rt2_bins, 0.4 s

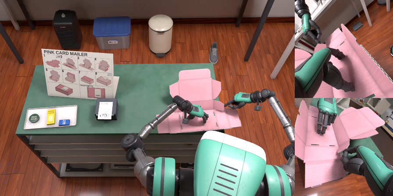R 583 -191 878, -11 15 -98, 44 90 9, 0, tips 33 78 95, 28 106 124, 5 40 64, -10 38 59, -22 38 54. L 498 31 857, 2 0 -100, -13 99 0, 89, tips 15 5 124, 24 -98 125, 6 -99 125, -10 -40 66, -21 -40 59. Base. Camera -267 216 2237, 55 6 -83, 8 -100 -2

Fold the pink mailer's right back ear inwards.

0 110 160 132 128 128 128 255 128 128 128 128 130 125 128 128 128 128 128 128 128 128 128 128 128 128 128 128 128 59 128 128 128 128 128 128 128 128 128 128 128 128 128 128 128 128 128 128
